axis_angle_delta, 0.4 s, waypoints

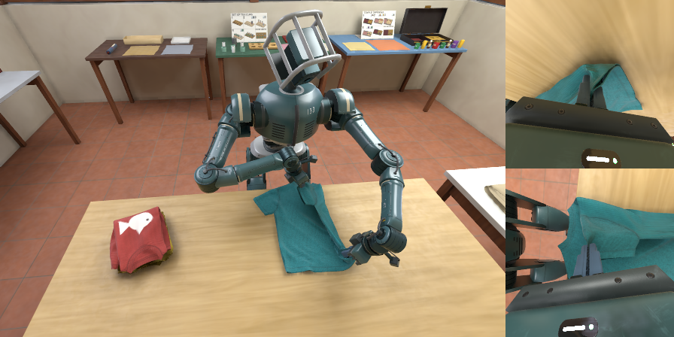R 259 28 90, -13 41 -90, 95 32 1, 2. L 560 121 39, -29 -24 -93, 62 -79 1, 3. Base. Camera 908 -269 842, -71 9 -70, 12 99 1

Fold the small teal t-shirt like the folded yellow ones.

right position: -0.1 -1.8 -2.3; rotation: -0.15 0.61 0.78 0.1; gripper: 0.2
left position: 0.0 -0.7 -0.4; rotation: 0.28 0.23 0.93 17.6; gripper: 0.0
base: 0.0 -0.1 0.0
